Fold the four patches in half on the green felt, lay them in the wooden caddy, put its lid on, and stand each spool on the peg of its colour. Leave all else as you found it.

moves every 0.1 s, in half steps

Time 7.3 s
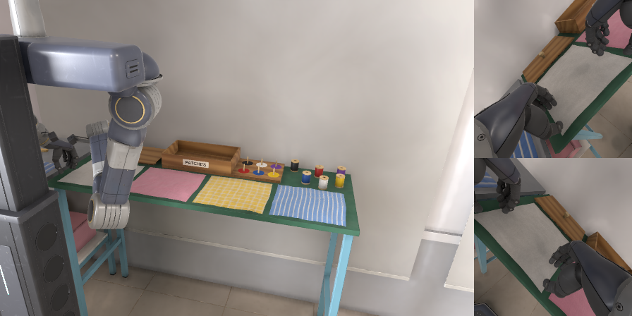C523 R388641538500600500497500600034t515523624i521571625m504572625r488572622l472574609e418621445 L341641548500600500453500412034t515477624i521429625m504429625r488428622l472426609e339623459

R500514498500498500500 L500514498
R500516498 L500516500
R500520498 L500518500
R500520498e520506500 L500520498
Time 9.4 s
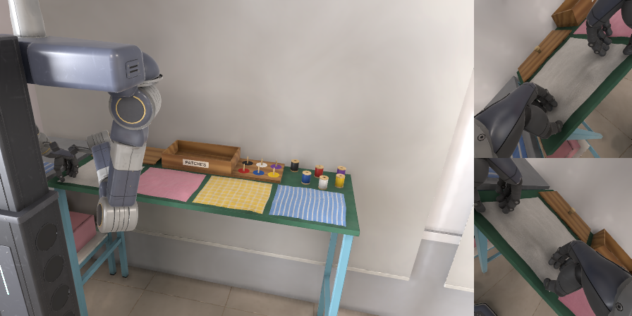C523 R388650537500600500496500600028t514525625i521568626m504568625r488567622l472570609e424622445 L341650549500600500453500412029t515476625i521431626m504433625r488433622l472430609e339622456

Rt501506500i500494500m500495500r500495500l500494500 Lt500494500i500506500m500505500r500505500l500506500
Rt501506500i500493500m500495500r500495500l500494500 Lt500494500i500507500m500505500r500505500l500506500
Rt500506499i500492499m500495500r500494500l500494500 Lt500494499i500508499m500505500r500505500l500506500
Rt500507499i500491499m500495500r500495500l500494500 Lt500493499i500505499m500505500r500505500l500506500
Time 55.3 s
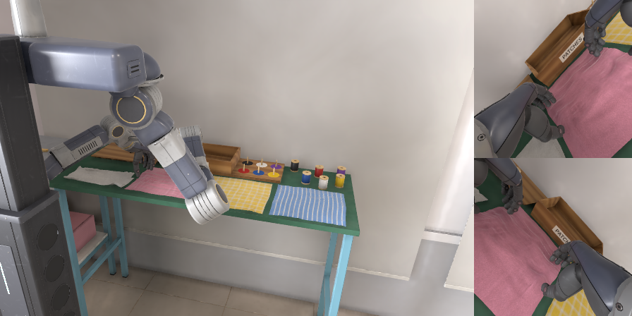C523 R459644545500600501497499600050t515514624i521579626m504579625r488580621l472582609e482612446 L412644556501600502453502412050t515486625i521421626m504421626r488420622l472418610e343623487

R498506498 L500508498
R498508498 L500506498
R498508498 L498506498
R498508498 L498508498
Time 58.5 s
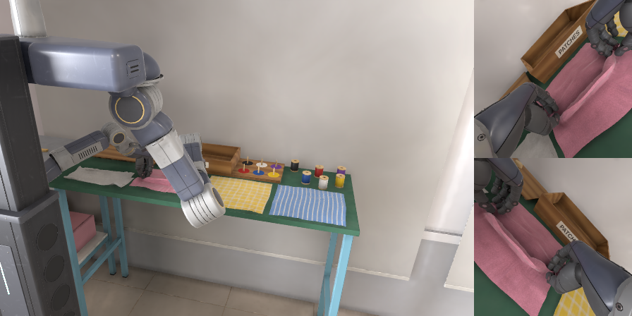C523 R458650545500600502497498600005t516537622i521555624m504559624r488555622l472557610e480613444 L412650557501600501453502412005t516461622i521443624m504440624r488443622l472441610e342623485

Rm500500501 Lt499506502
Rt500496501
Rt500496501r500499500 Lt500506502
Rt500498501i500500501m500499501 L498506496t500504502i500499501
Rt500504500i500497500m500498500 Lt500499500i500502500m500501500
Rt501510497i500494498m500496499r500499500l500499500 Lt501492498i500505499m500503500l501501500
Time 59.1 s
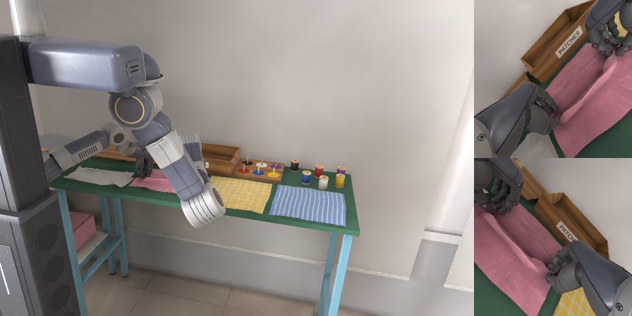C523 R458650545500600502497498600004t516536623i521554625m504557625r488553622l473555610e480613444 L412650556501600501453502412005t516462622i521442625m504440625r488444622l472442610e342623485

Rt501513495i500492497m500495498r500498500l500498500 L498506496t501490497i500507498m500504499r500501500
Rt501511496m500495499l500498500 Lt501491497m500504499r500502500l500502500
R498502498 L498504496t500494498i500505498m500504499
Rr500499500l500499500 L498502496r500502500l500502500
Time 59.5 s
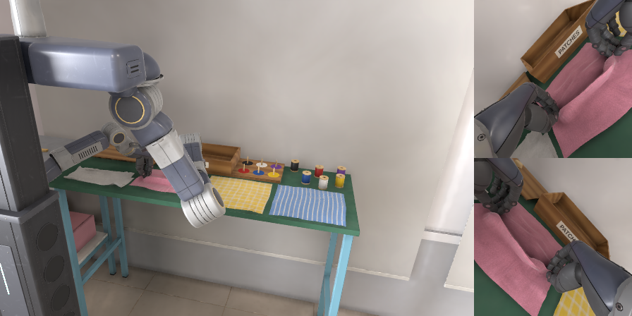C523 R458650545500600501497499600000t516539622i521553624m504553624r488551622l473553610e480613444 L412650556501600501453501412000t516455621i521446624m504444624r488446622l472444610e342624485

R498500498t501511497i499493498r500499500l500499500
Rt501511496m500498499l500499500 Lt501495498i499506498
Ri500492497r500499500l500498500 Lm500502499r500501500l500501500
Rt501512496i500491497m500497499r500498500 Lt501494498
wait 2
R500494498t501513495m501497499r500499500l500499500 L498492498m500502500
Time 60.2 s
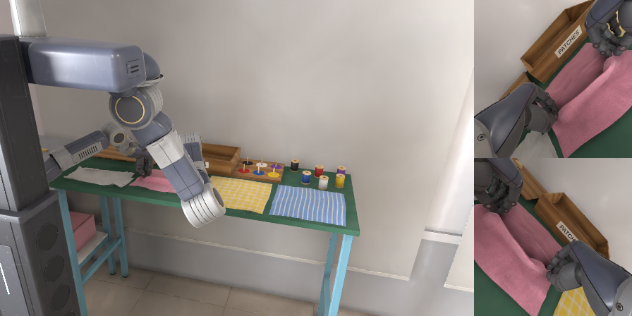C523 R458650545500600501497499600000t515539623i521553625m504552624r488549622l472551610e480613444 L412650556501600501453501412000t515455621i520446624m504445624r488448622l472446610e342623485

R500484500i499491497 L498484498l500501500
R500474502 L498474500i500506498r500501500
R498470500 L498470500t502494498i500507498m500502500
R498468500498500500500m500497499 L498468502
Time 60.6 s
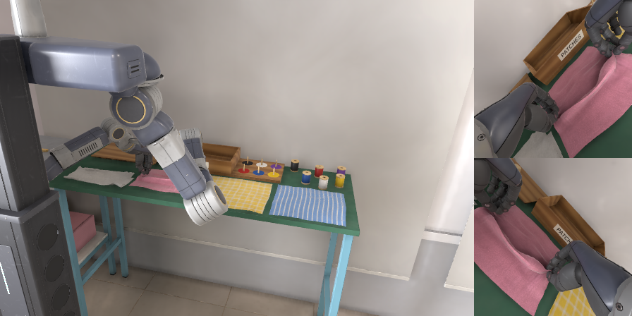C523 R459645545500600501497499600000t515540623i521553625m505552624r487548622l472550610e481612446 L412646556501600501453501412000t515454621i521446624m504447624r488448622l472446610e343623487

R500468500e520486518 L498468502t500505503i500502501m500502501r500505500l500505500
R500472502i499490496r500499500 L498472500t500504503i500502501m500503501r500501500l500501500
R500478500l500499500 L500478500i500504501m500502501
R498488498 L500488498t500499501
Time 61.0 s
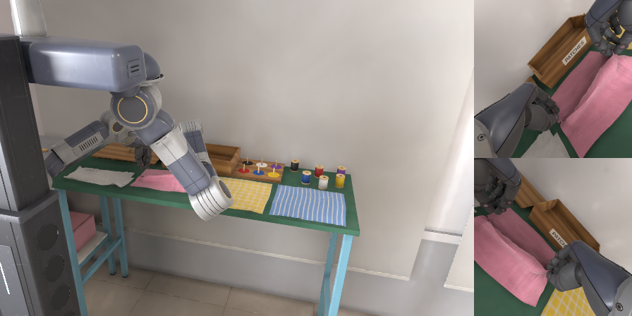C523 R459640546500600500497500600000t515540623i521552625m504552624r487547622l472550610e485610448 L412640557500600501453501412000t515459624i521447626m504449625r488450622l472448610e344622489

R498496498 Lt501495498i500505498m500502499
Lt502488496i499509497m501504499
Lt501491497i500507498m501503499
Lt501496499i500504499m500501500r500499500l500499500
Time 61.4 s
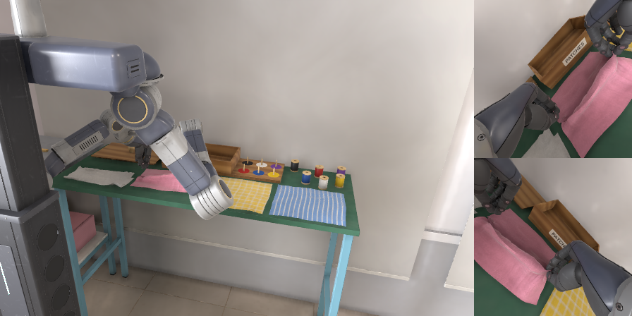C523 R459639546500600500497500600000t515540623i522552625m504552624r487547622l472549610e485610449 L412639557501600501453501412000t515457624i521448626m504450625r488449622l472448610e344622490

L500502496t501505500i500496500m499492500r499492500l499493500
L499504494t500518501i500485501m500485501r500484501l499484501
R498498498 L499506492t501522501i501478500m500475501r500476500l499478500
L499506492t500520501i500479499m500482500l501485500
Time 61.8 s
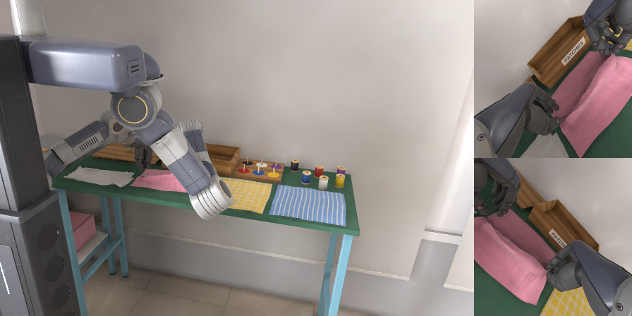C523 R459639546500600500497500600000t515540623i522552625m504552624r487547622l472549610e485610449 L412640556500600501453501412021t515472625i521437627m504435626r487433623l471432610e344623489

L499506494t500511500m500489499l501491499
L499506494i499495499l501495499
L499508494
L499508494
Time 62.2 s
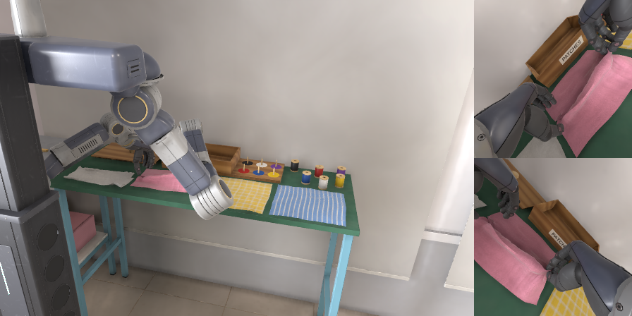C523 R459639546500600500497500600000t515540623i522552625m504552624r487547622l472549610e485610449 L413642555501600501453501412044t515482625i521424625m504424625r487423622l472422609e343623487

L498508496
L498508496
L498510496
L500510496
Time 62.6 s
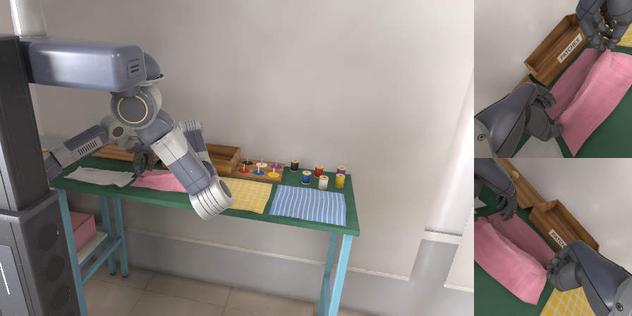C523 R459639546500600500497500600000t515540623i522552625m504552624r487547622l472549610e485610449 L413644554500600501453501412044t515483625i521424625m504424625r487423622l472421609e343623486

L500510496
L498510496
L498510496
L498510498
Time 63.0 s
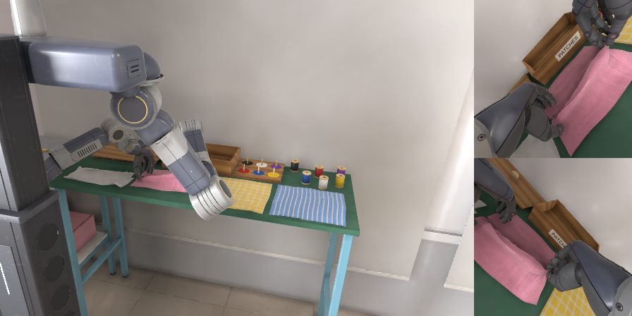C523 R459639546500600500497500600000t515540623i522552625m504552624r487547622l472549610e485610449 L413646554500600501453501412044t515483625i521424625m504424625r487423622l472421609e342623485

L498512498
L498514498
L498514498
L498512498
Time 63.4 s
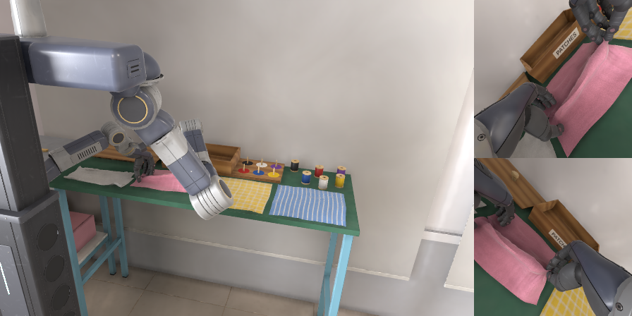C523 R459639546500600500497500600000t515540623i522552625m504552624r487547622l472549610e485610449 L413650554501600501453501412044t515483625i521424625m504424625r487423622l472421609e342624484

hold
hold
hold
Lt500493500i500505500m500505500r500506500l500505500
hold
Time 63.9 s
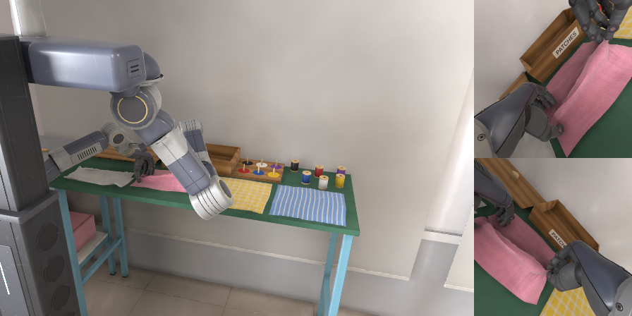C523 R459639546500600500497500600000t515540623i522552625m504552624r487547622l472549610e485610449 L413650554501600501453501412043t515483625i521425625m504425625r487425622l472423609e342624484

Li500505500m500505500r500506500l500505500
Lt500498499i500505500m500505500r500506500l500505500
Li500505500m500505500r500506500l500505500
Li500505500m500505500r500506500l501505500
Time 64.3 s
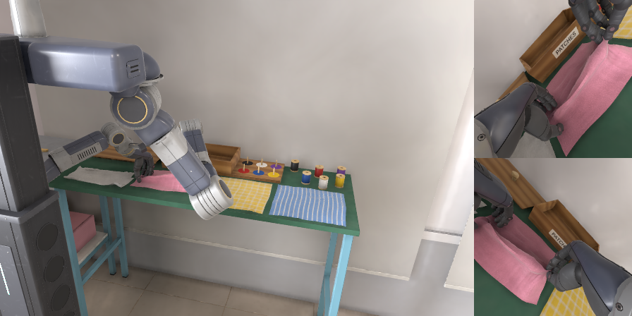C523 R459639546500600500497500600000t515540623i522552625m504552624r487547622l472549610e485610449 L413650554501600501453501412035t514481624i521431626m504431625r487433622l472430609e342624484

Li500506500m500505500r500506500l501505500
Li500506500m500505500r500506500l500505500
L496504496500500500500i500506500m500505500r500506500l500505500
Li500508500m500505500r500506499l500505500
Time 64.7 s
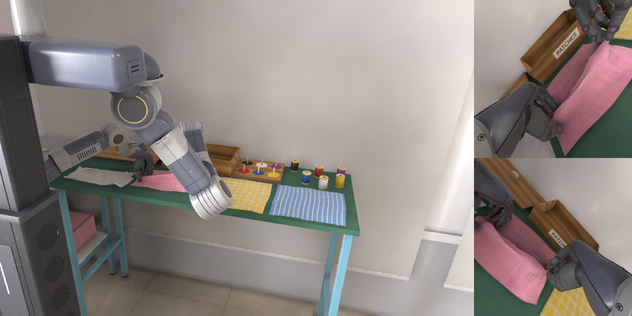C523 R459639546500600500497500600000t515540623i522552625m504552624r487547622l472549610e485610449 L413650554501600502453502412029t515480624i521435626m504437625r487441622l472436609e341624484

Li500508499m500505500r500506499l500505500
Lm500506500r500506500l500505500
Li500503499m500506500l500505500
Lm500506499r500505500l500505500
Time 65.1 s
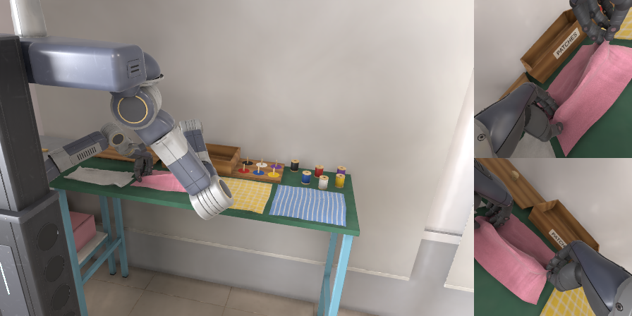C523 R459639546500600500497500600000t515540623i522552625m504552624r487547622l472549610e485610449 L413650554501600502453502412023t515480624i521441626m504443626r487447622l472442609e341624484

Lm500506500r500505500l500505500
Lm500505500l500505500
Lm500505500l500505500
Lt501492500i500504499m500501499r500499500l501502500
